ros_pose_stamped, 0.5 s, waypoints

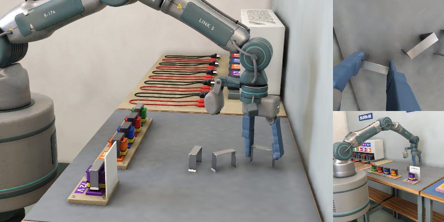R 647 -373 33, 1 -1 -100, -71 70 -1, 59. Camera 152 -1392 481, 25 92 -29, 97 -26 0
pose: {position: {x: 0.6468, y: -0.3727, z: 0.0326}, orientation: {x: -0.386, y: 0.922, z: -0.004, w: 0.003}}
gripper: {position: 0.0593}

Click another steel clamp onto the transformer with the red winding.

pose: {position: {x: 0.6103, y: -0.3291, z: 0.1092}, orientation: {x: -0.266, y: 0.964, z: -0.005, w: 0.003}}
gripper: {position: 0.0302}
